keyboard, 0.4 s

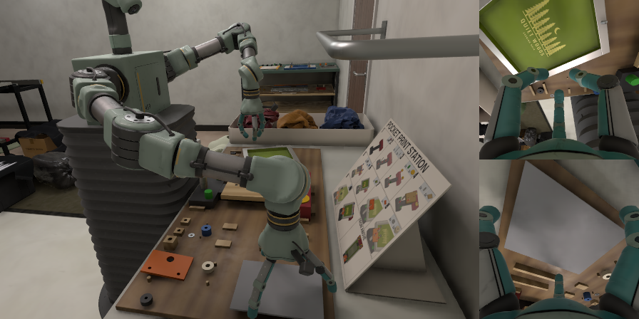R 62 479 471, 0 100 0, -98 0 21, 142, tips 0 -96 138, 83 48 137, -83 48 138. L 33 380 1142, 0 100 0, 14 0 -99, 39, tips 0 27 147, 24 -14 146, -24 -14 146. Base. Camera 521, -2 39 92, 100 6 0

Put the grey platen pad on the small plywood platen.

R> f4 thumb 0 0 1 index -8 -5 6 middle 6 -4 4 L> x1
